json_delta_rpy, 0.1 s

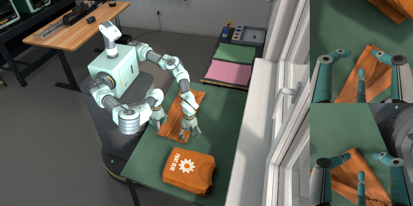R 350 -143 46, 0 0 -100, -49 87 0, 60, tips 0 -38 147, 32 19 147, -33 19 147. L 543 -148 46, 0 0 -100, -51 -86 0, 59, tips 0 38 146, 33 -19 146, -33 -19 147. Base. Camera 787 -958 1094, -35 64 -68, 91 40 -9

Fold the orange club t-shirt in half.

{"right": {"position": {"x": -0.6, "y": 0.8, "z": -1.9}}, "left": {"position": {"x": -0.6, "y": 0.8, "z": -1.9}}}
